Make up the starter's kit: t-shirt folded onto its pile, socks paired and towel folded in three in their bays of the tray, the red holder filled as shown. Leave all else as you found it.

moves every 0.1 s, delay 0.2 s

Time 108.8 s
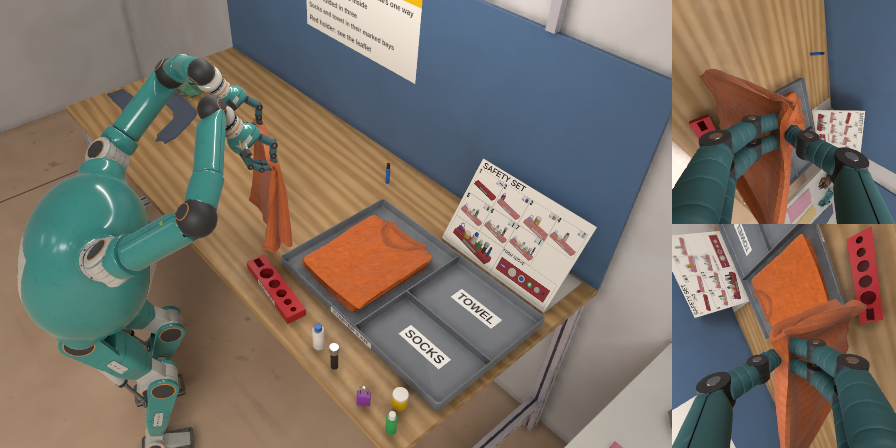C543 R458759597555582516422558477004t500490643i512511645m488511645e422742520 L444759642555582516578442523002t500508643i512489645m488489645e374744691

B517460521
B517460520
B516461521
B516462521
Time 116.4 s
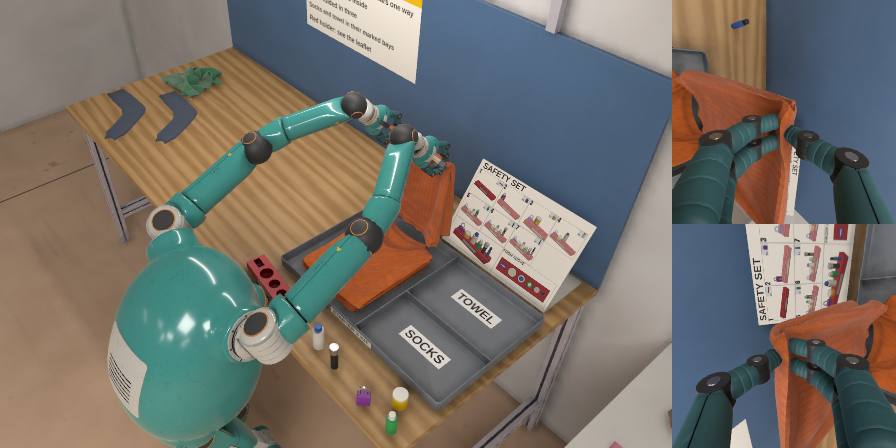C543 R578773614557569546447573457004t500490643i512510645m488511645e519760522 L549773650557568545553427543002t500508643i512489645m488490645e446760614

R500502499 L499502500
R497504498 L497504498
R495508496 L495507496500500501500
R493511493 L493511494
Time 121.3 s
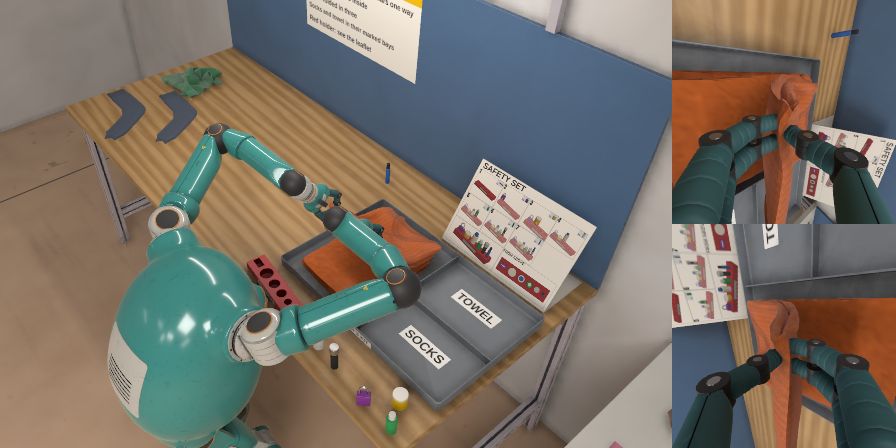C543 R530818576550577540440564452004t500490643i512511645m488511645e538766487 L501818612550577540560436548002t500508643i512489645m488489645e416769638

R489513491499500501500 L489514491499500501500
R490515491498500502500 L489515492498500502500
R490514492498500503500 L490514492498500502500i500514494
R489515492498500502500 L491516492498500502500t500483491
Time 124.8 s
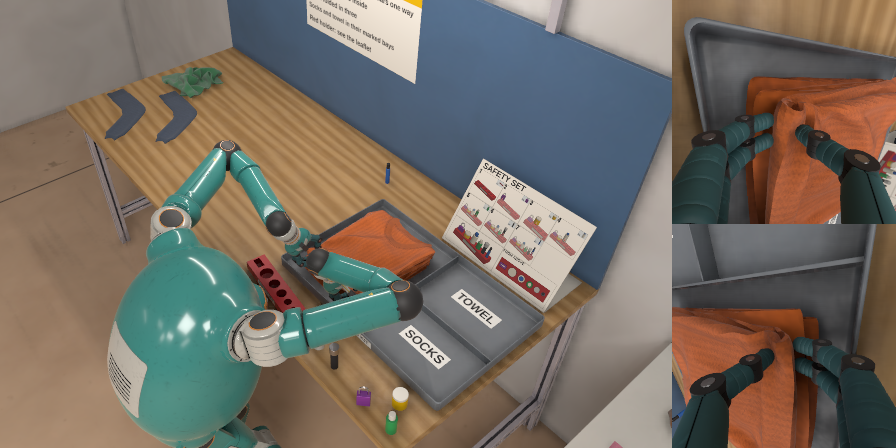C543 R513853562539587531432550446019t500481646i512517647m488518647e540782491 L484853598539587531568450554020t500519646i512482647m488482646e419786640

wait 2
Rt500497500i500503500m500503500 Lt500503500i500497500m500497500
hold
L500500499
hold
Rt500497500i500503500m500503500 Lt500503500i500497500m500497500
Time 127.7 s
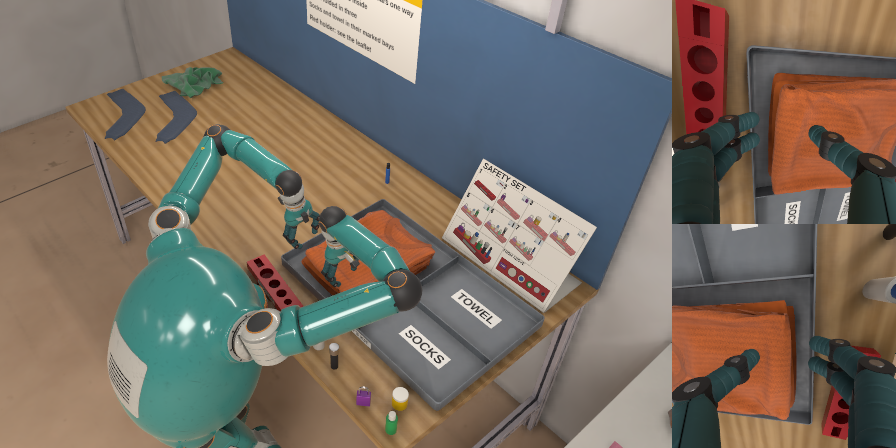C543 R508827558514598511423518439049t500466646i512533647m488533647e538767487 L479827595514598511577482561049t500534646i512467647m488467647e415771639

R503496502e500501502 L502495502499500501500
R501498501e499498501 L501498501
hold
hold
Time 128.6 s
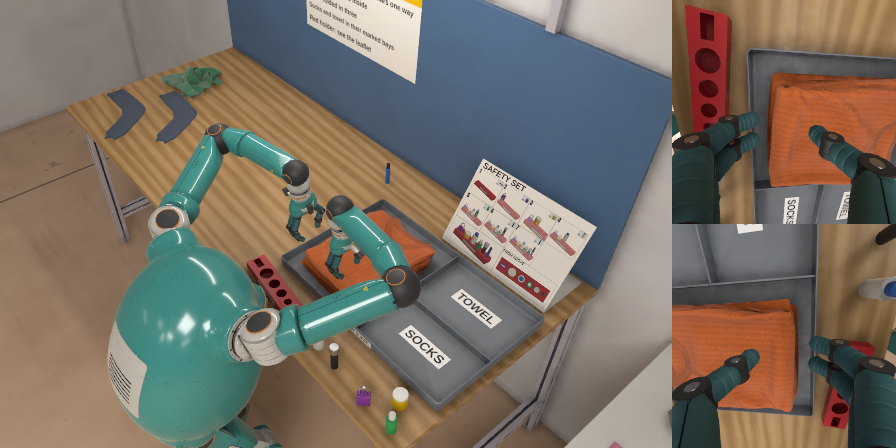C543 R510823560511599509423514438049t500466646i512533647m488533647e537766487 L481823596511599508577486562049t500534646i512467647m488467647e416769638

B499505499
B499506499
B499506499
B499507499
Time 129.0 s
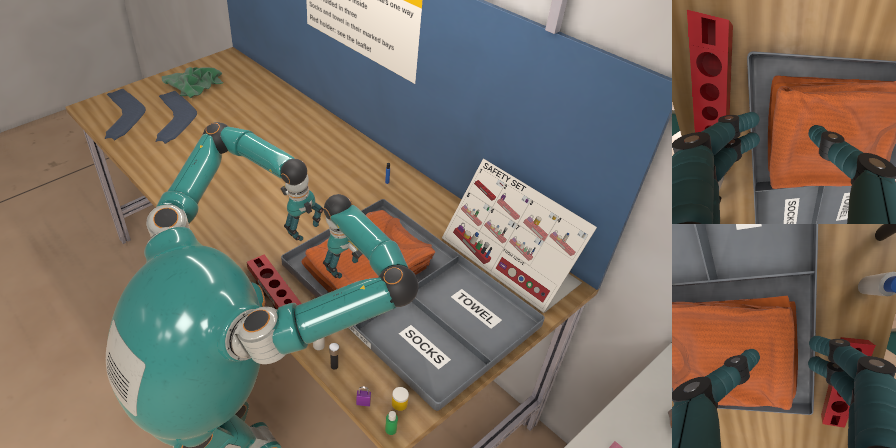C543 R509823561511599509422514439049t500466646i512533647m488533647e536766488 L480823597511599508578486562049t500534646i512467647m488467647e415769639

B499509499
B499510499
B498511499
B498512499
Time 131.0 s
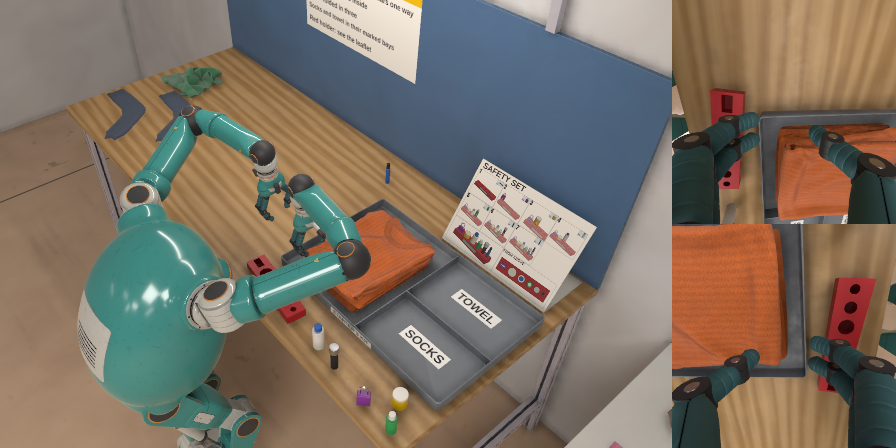C543 R484823583511599509421514440049t500466646i512533647m488533647e510766509 L456823620511599508579486560049t500534646i512467647m488467647e393769663

B495527497
B495528497
B495529497
B495530498
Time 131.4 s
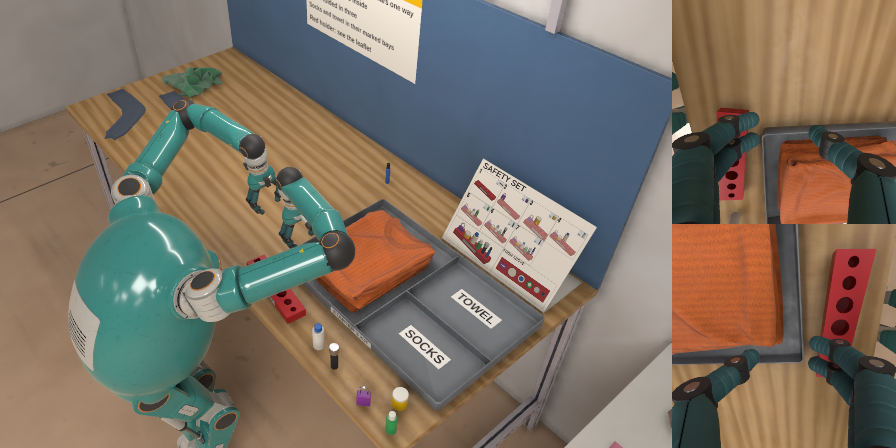C543 R476823591511599508420514441049t500466646i512533647m488533647e501766517 L448823628511599508580486559049t500534646i512467647m488467647e385769671

B495530498
B496531497
B495532496
B495533496
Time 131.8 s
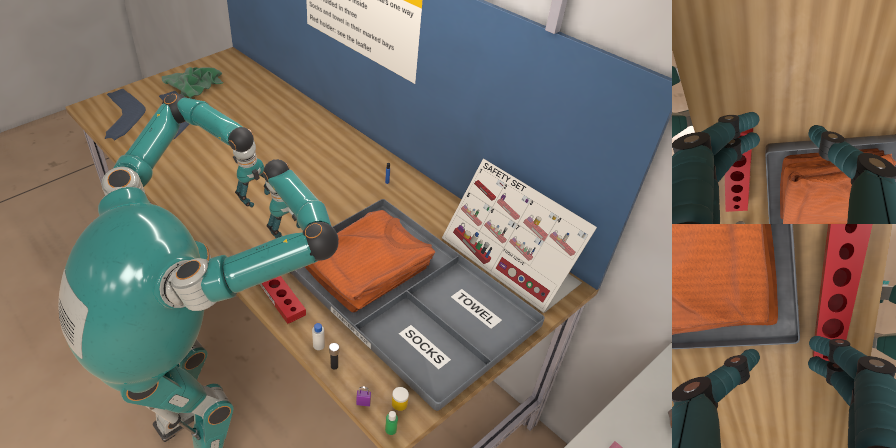C543 R466823599511599508420514442049t500466646i512533647m488533647e492766525 L438823637511599508580486558049t500534646i512467647m488467647e376769680

B495533497
B495534497
B494534497
B494535497
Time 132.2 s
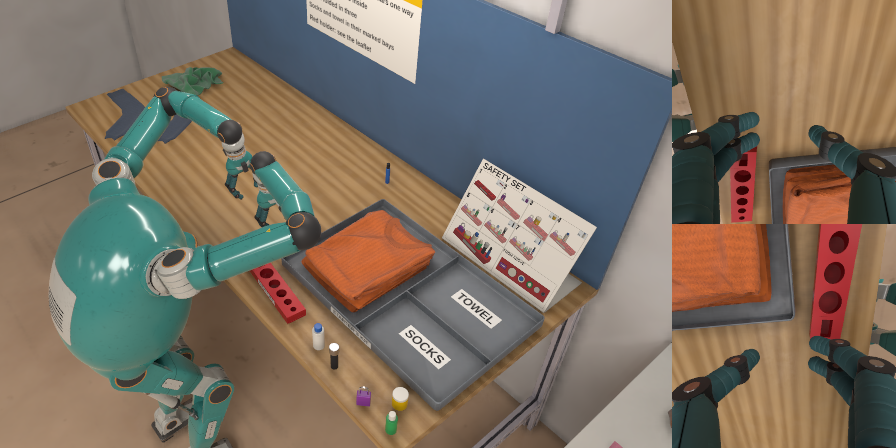C543 R456823609511599508419514443049t500466646i512533647m488533647e481766534 L429823647511599508581486558049t500534646i512467647m488467647e368769691

B494535497
B494536496
B495536496
B495537496
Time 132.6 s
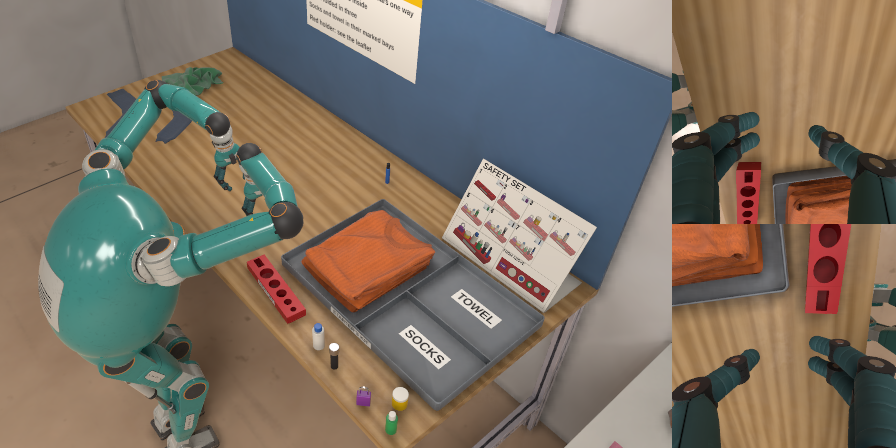C543 R446823619512599508419514443049t500466646i512533647m488533647e470766544 L419823657511599508581486557049t500534646i512467647m488467647e358769702

B494537496
B494538496
B494538497
B494539497
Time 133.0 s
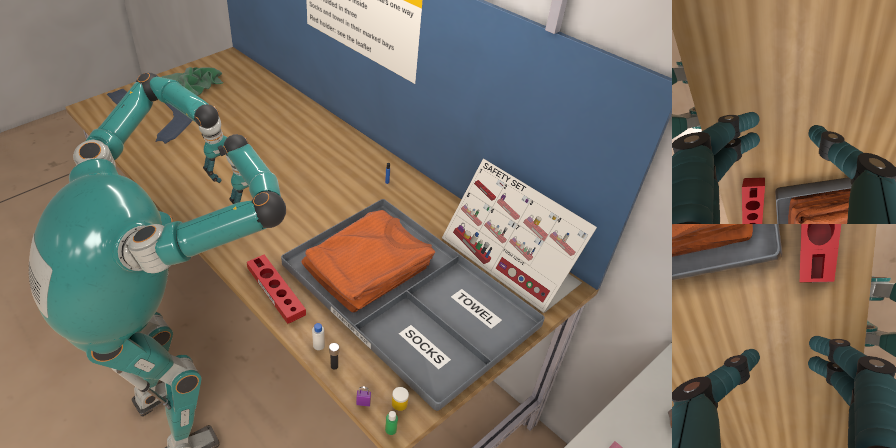C543 R435823630512599508418514444049t500466646i512533647m488533647e458766554 L409823668511599508582486556049t500534646i512467647m488467647e348769713

B493539496
B493539496
B494539496
B494540496
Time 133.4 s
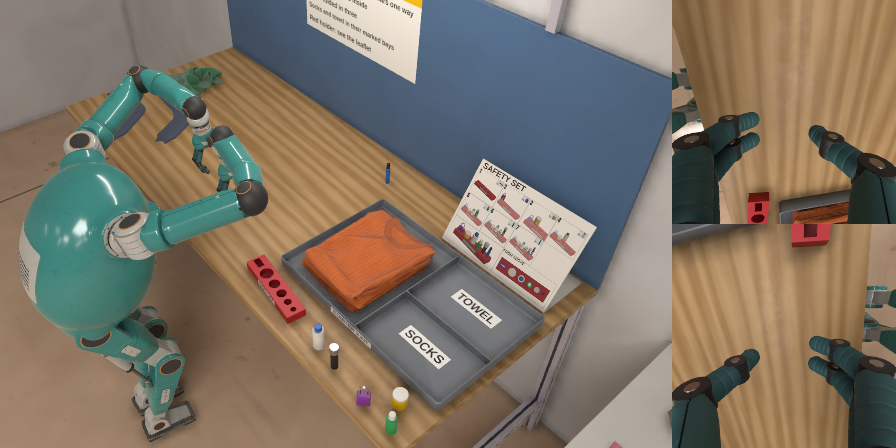C543 R423823641512599508417514445049t500466646i512533647m488533647e446766566 L397823680512599507583486555049t500534646i512467647m488467647e338769726

B494540496
B494540496
B493540496
B493541496
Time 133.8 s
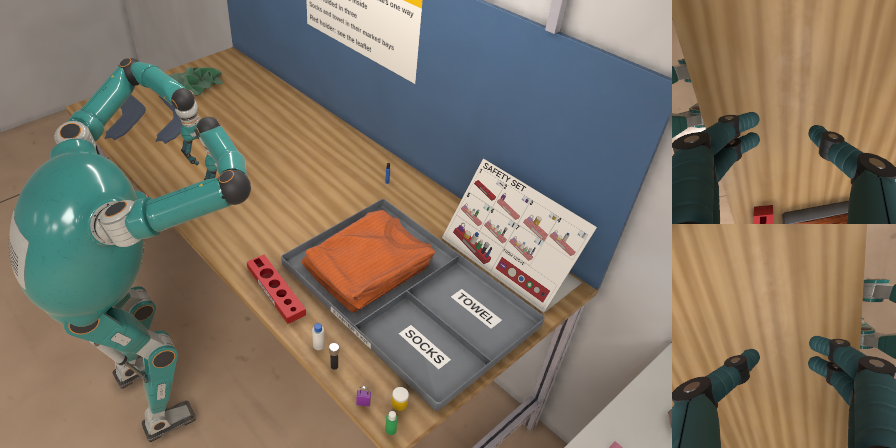C543 R412823653512599508417514446049t500466646i512533647m488533647e433766577 L386823692512599507583486554049t500534646i512467647m488467647e327769739

B494541496
B494541496
B493541496
B493541496
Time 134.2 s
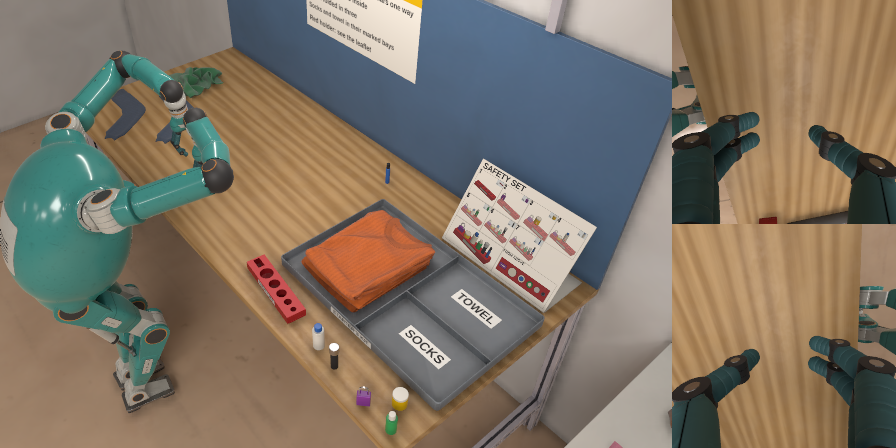C543 R400823666512599508416514447049t500466646i512533647m488533647e421766589 L375823705512599507584486553049t500534646i512467647m488467647e317769752

B494541496
B494541496
B493541496
B493541496
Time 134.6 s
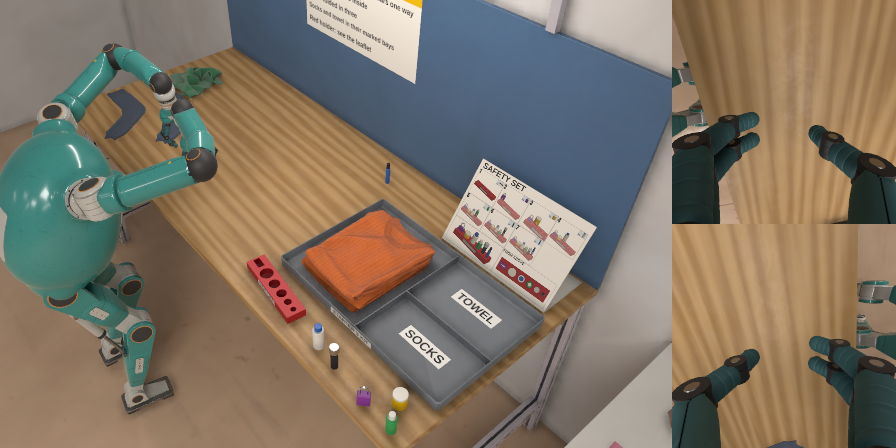C543 R389823678512599507416514448049t500466646i512533647m488533647e408766602 L364823718512599507584486552049t500534646i512467647m488467647e306769766

B493541496
B494541496
B494541496
B494541496
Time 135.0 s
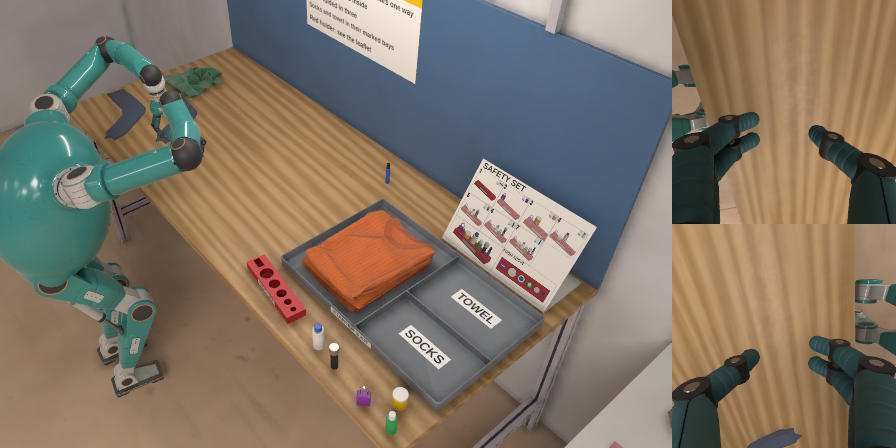C543 R376823693512599507415514450049t500466646i512533647m488533647e393766617 L352823733512599507585486551049t500534646i512467647m488467647e293769783

B493540496
B493540496
B494540496
B494540496
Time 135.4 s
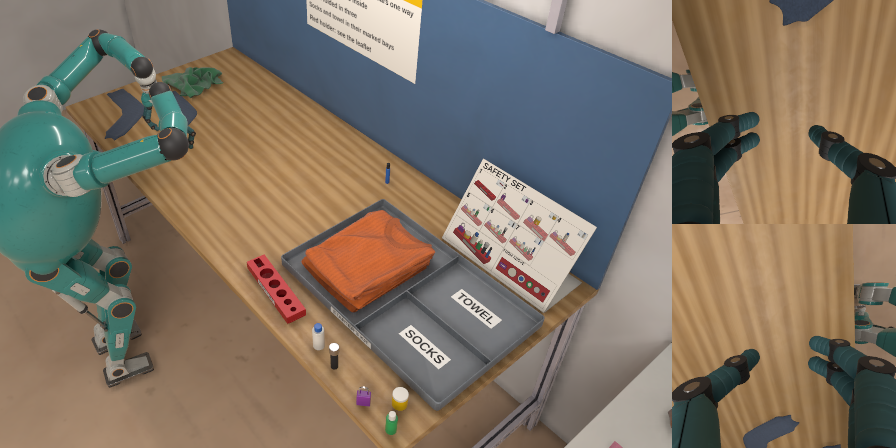C543 R366823704512599507414514451049t500466646i512533647m488533647e384766627 L342823744512599507586486550049t500534646i512467647m488467647e286769794

B494539496
B494539496
B494538496
B494538497
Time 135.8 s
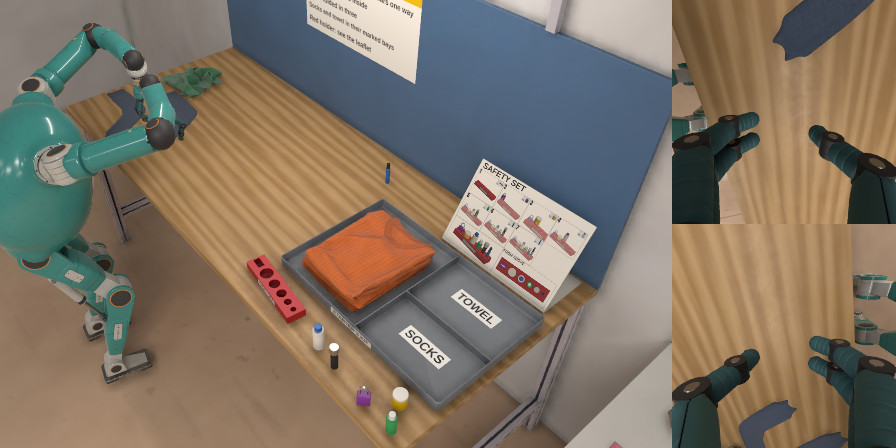C543 R355823716512599507414514452049t500466646i512533647m488533647e372766639 L332823757512599507586486549049t500534646i512467647m488467647e276769807

B494538497
B494538496
B494537496
B494536496
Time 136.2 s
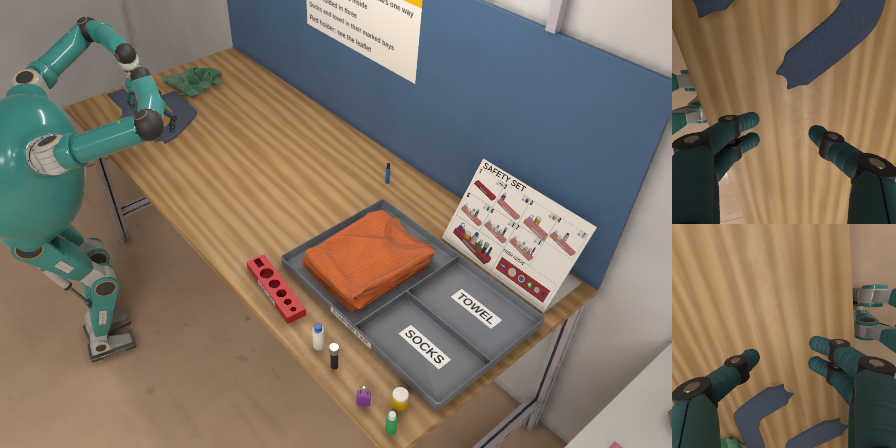C543 R345823729512599507413514453049t500466646i512533647m488533647e361766651 L323823770512599506587486548049t500534646i512467647m488467647e267769821

B494536497
B494536497
B494535497
B495534496
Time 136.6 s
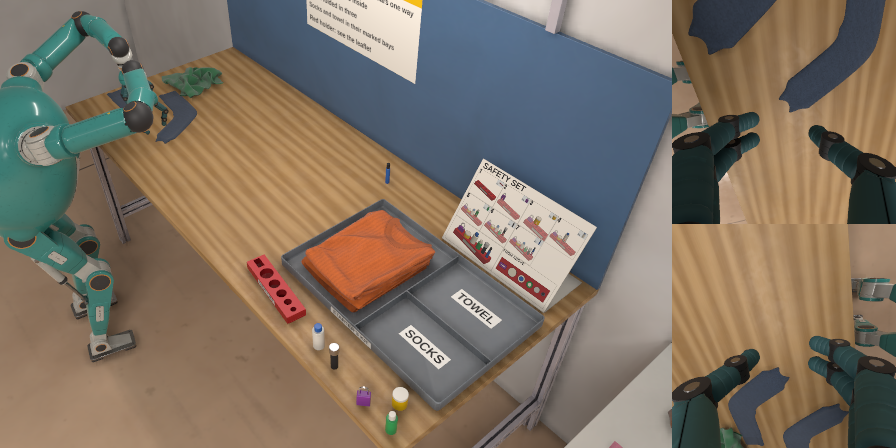C543 R335823740512599507413514453049t500466646i512533647m488533647e350766663 L313823782512599506587486547049t500534646i512467647m488467647e258769833

B495534496
B495534497
B495533497
B495532497
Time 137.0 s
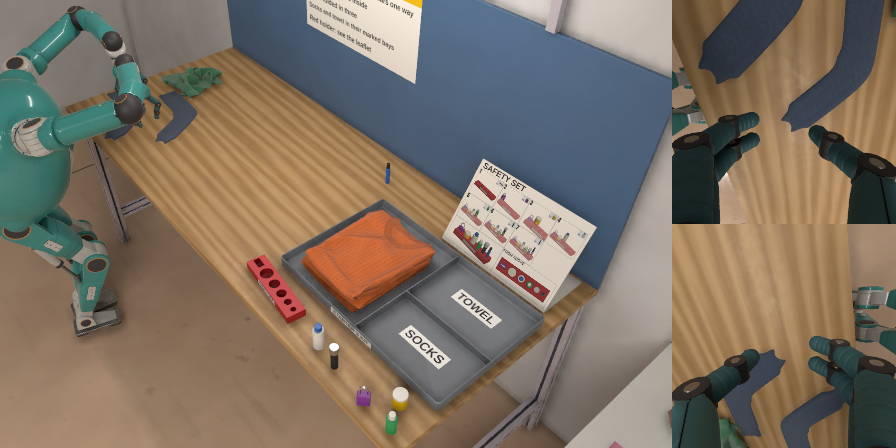C543 R327823752512599507412514454049t500466646i512533647m488533647e340766674 L305823793512599506588486546049t500534646i512467647m488467647e250769845

B495531497
B495530497
B495530497
B495529497
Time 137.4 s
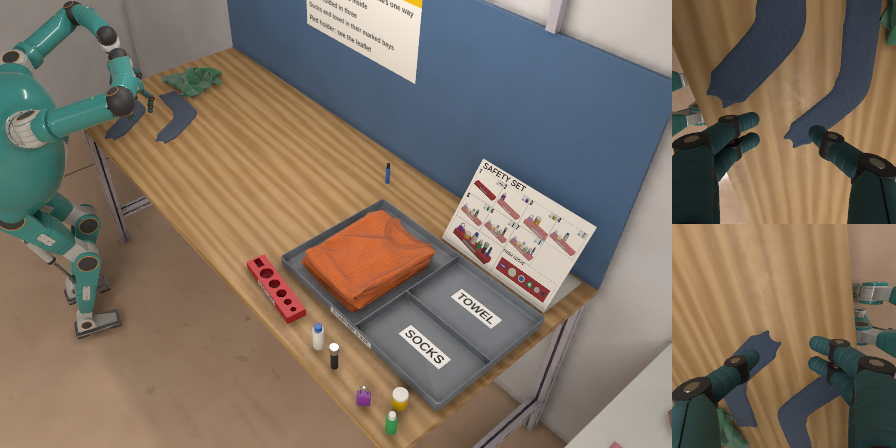C543 R318823762513599506412514455049t500466646i512533647m488533647e332766685 L297823804512599506588486545049t500534646i512467647m488467647e243769857

B495529497
B495528497
B496527497
B496526498
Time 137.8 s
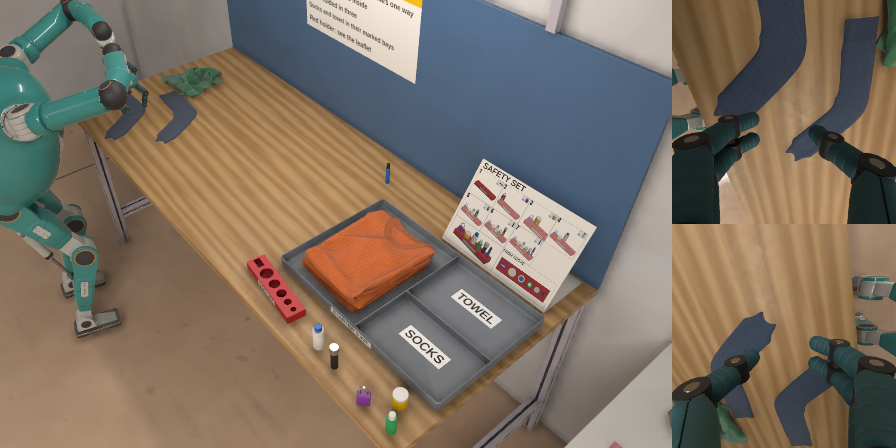C543 R311823772513599506411514456049t500466646i512533647m488533647e323766694 L290823814512599506589486544049t500534646i512467647m488467647e236769867

B496525498
B496524498
B496523497
B496523497
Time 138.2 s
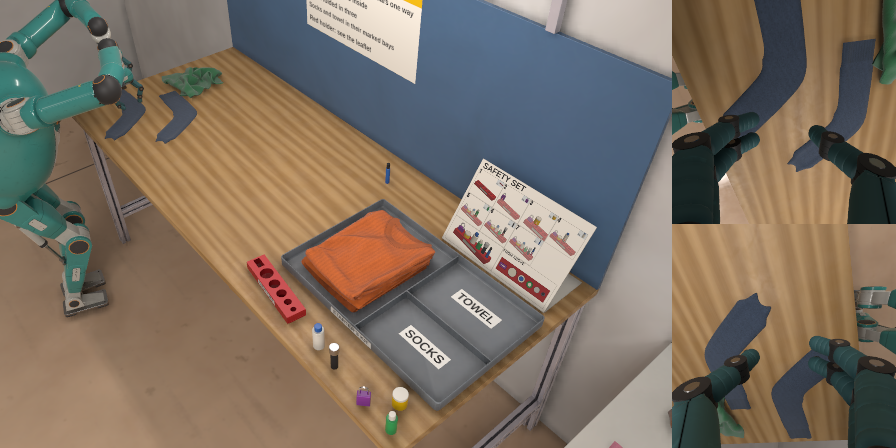C543 R304823781513599506411514457049t500466646i512533647m488533647e316766703 L284823822512599506589486543049t500534646i512467647m488467647e230769877

B497522498
B497521498
B497520498
B497519498
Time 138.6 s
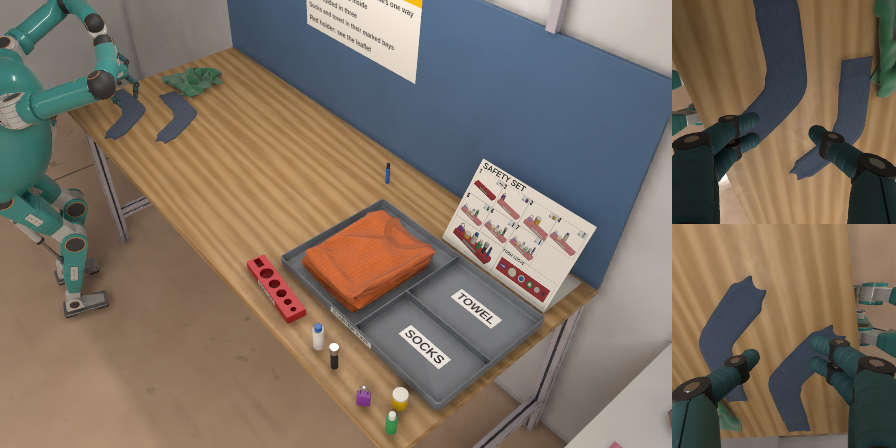C543 R298823789513599506411514457049t500466646i512533647m488533647e308766712 L278823831513599506589486543049t500534646i512467647m488467647e224769887

B497518499
B497517499
B497516498
B498515498
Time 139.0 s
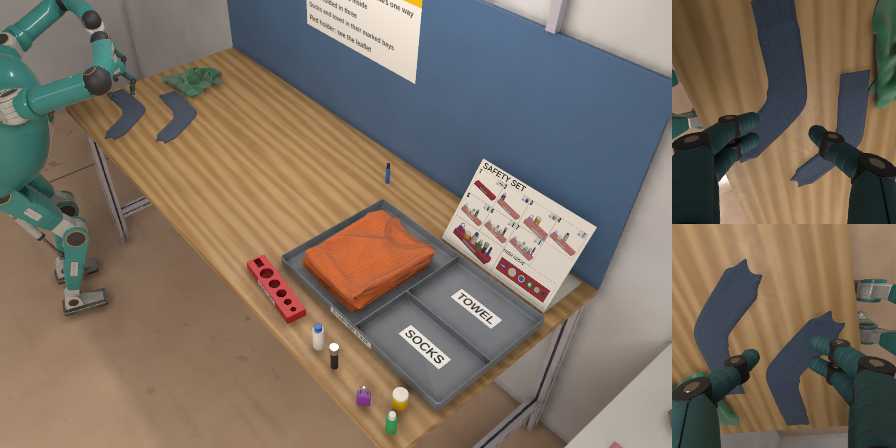C543 R294823794513599506410514458049t500466646i512533647m488533647e305766717 L274823837513599506590486542049t500534646i512467647m488467647e221769892

B498514499
B498514499
B498513499
B498511499
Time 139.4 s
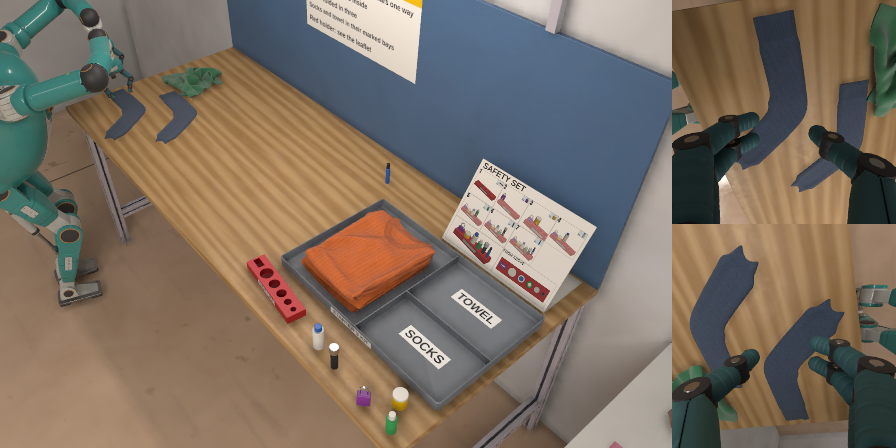C543 R291823799513599506410514458049t500466646i512533647m488533647e301766722 L271823842513599506590486542049t500534646i512467647m488467647e218769897

B498510499
B498509499
B499508499
B499507499
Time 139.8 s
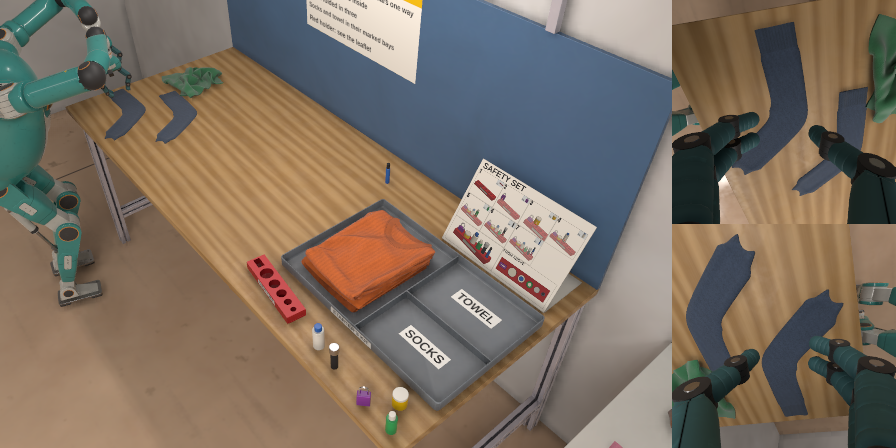C543 R288823803513599506410514459049t500466646i512533647m488533647e297766726 L268823845513599506590486542049t500534646i512467647m488467647e215769901

B499506499
B499505499
B499504500
B500503500
